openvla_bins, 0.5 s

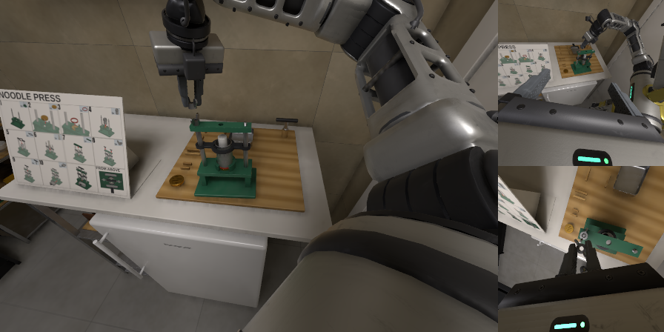R -125 -146 396, -22 51 83, 89 -24 38, 17. L -372 -73 -56, 45 -15 88, 86 35 -38, 110. Base. Head -42 43. Camera 466, 0 -73 -68

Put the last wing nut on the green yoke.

194 129 137 157 126 127 0 128 128 128 128 128 128 255 128 128 128 128 128
